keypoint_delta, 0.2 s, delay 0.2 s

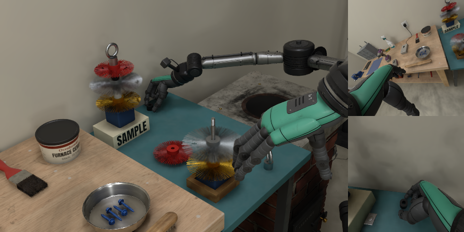R -117 777 1342, -44 85 -29, -57 -1 82, 20, tips 15 22 125, 15 71 126, 7 44 74, -10 40 66, -22 39 60. L 140 408 508, 0 100 0, 97 0 -23, 96, tips 15 12 123, 21 -106 124, 4 -106 125, -13 -107 122, -28 -104 102. Base. Camera 793, -2 52 85, 100 5 0

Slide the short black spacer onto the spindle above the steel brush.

R500500500494500510507500491t500508500i500493500m499500500r500500500l500500500 L500500500 B500500500
